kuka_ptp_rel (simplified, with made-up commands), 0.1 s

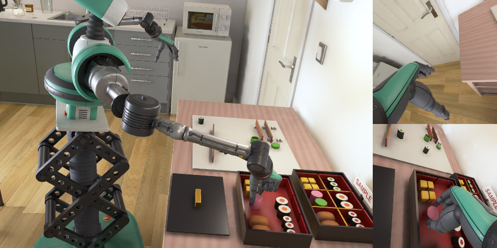R joints 74 82 -78 54 129 -67 -74, 452 -611 45, -3 1 -100, 81 58 -2, 19, tips 15 22 125, 15 67 126, 7 45 62, -11 43 56, -22 42 51. L joints 65 96 -42 132 75 -75 50, 423 338 211, 0 0 -100, -98 -18 0, 96, tips 15 12 123, 21 -106 124, 4 -106 125, -13 -107 122, -28 -104 102. Torso joints 251. Base. Camera -73 -1354 689, 32 85 -43, 95 -32 7

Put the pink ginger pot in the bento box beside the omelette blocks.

R: PTP_REL {A1 0.00, A2 -0.13, A3 0.00, A4 -0.23, A5 0.03, A6 -0.07, A7 -0.09}
R: GRIP(3.8)
R: SET_thumb({thumb_x -0.8, thumb_y -1.1, thumb_z -0.2})
L: PTP_REL {A1 0.00, A2 -0.16, A3 0.05, A4 -0.02, A5 -0.07, A6 -0.15, A7 0.04}
